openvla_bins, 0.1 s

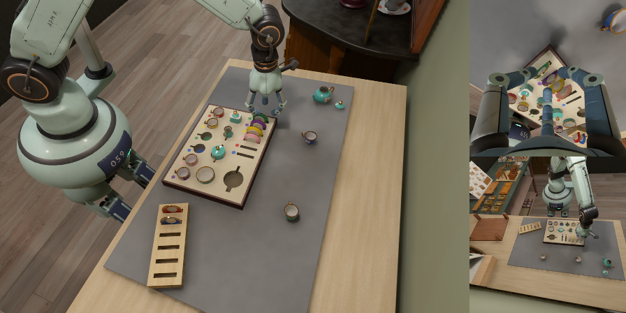R 91 -144 824, 8 57 82, -3 82 -57, 40, tips 0 -29 147, 24 14 147, -24 13 147. Base. Camera 682, -8 -59 -80

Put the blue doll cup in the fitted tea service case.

133 129 126 125 107 100 86 128 128 128 128 128 128 128 128 128 128 128 128
